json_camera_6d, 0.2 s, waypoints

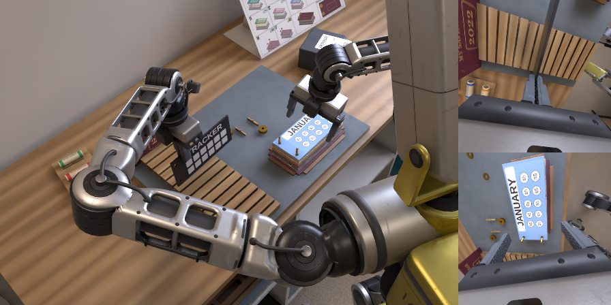R 196 -69 1110, -8 55 83, 79 54 -28, 103. L -101 4 1032, 12 65 75, 73 45 -51, 3. Base. Camera 956, -5 -64 -77
{"right": {"position": [0.196, -0.069, 1.110], "rotation": [0.603, -0.641, 0.475, 0.794, 0.540, -0.279], "gripper": 0.103}, "left": {"position": [-0.101, 0.004, 1.032], "rotation": [0.669, -0.610, 0.425, 0.734, 0.453, -0.506], "gripper": 0.003}, "base": [0.000, 0.000, 0.000]}

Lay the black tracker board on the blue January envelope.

{"right": {"position": [0.199, -0.070, 1.059], "rotation": [0.486, -0.722, 0.493, 0.841, 0.539, -0.039], "gripper": 0.103}, "left": {"position": [-0.070, -0.007, 1.029], "rotation": [0.583, -0.706, 0.402, 0.756, 0.289, -0.588], "gripper": 0.000}, "base": [0.000, 0.000, 0.000]}
